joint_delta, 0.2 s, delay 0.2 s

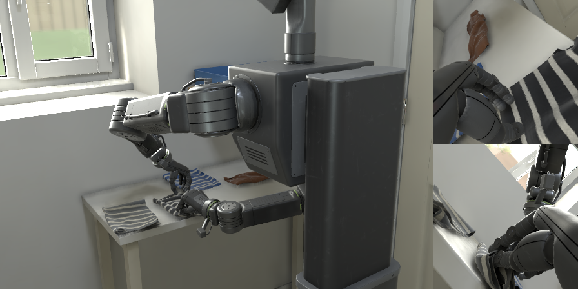R joints 16 8 -71 85 103 57 -91, 470 86 832, 79 6 -60, 57 25 78, 0, tips 15 35 106, 24 43 106, 4 41 107, -11 38 102, -23 40 92. L joints 80 15 -117 53 -37 43 103, 580 32 842, 0 0 -100, -4 100 0, 25, tips 13 -21 104, 18 -58 106, 4 -58 105, -11 -59 102, -23 -60 92. Torso joints 765. Base. Camera -694 678 1420, 81 -51 -29, -53 -84 -3

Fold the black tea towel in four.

R500500500500500500500500t500525489i493487494m500491495r500500500l500501500 L472478506461501498482501t500501500i500500500m500500500r500499500l500500500 B500500500
